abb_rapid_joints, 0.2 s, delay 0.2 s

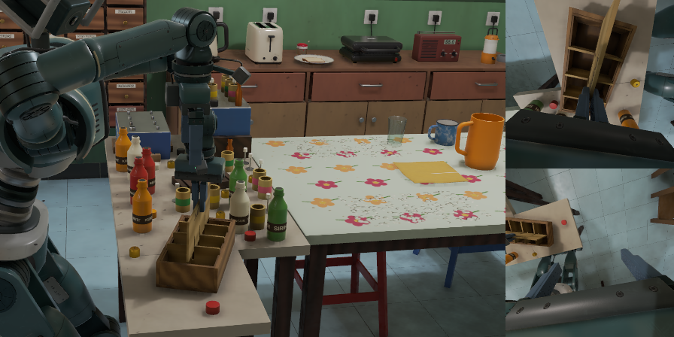R joints 10 118 16 114 -53 100 -151, 306 -371 429, 0 0 -100, 0 -100 0, 110. L joints 98 11 -109 104 -87 73 -18, 373 -9 154, 1 2 -100, -95 33 0, 5. Torso joints 404. Base. Camera 157 -1558 838, 20 91 -35, 98 -20 5
T_ROB_R: MoveAbsJ [10.2,118.1,15.8,114.3,-53.1,100.4,-150.8], vmax, fine, tool0;
T_ROB_R: g_MoveTo 110.0;
T_ROB_L: MoveAbsJ [97.9,11.4,-108.5,104.0,-86.7,73.1,-18.2], vmax, fine, tool0;
T_ROB_L: g_MoveTo 4.5;
Set_torso [403.9];
Set_base [0.0,0.0,0.0];

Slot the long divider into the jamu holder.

T_ROB_R: MoveAbsJ [10.1,118.2,15.9,114.3,-53.1,100.3,-150.8], vmax, fine, tool0;
T_ROB_L: MoveAbsJ [97.1,11.3,-109.2,103.8,-87.6,72.4,-18.0], vmax, fine, tool0;
T_ROB_L: g_MoveTo 0.0;
Set_base [-0.1,0.0,0.0];
